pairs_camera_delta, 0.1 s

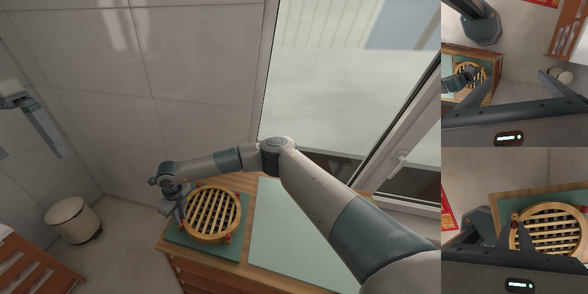R -163 296 662, 0 81 59, 51 -51 69, 21. L -451 15 384, 0 81 59, -100 4 -6, 128. Base. Camera 739, 0 -81 -59

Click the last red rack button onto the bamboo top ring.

R: position x=-2 y=+1 z=+2 rotation rx=+0.0 ry=+0.0 rz=+0.0 grip=-21 | L: position x=+0 y=+0 z=+0 rotation rx=+0.1 ry=+0.0 rz=+0.1 | base forward=+0 left=+0 turn_left=+0.0
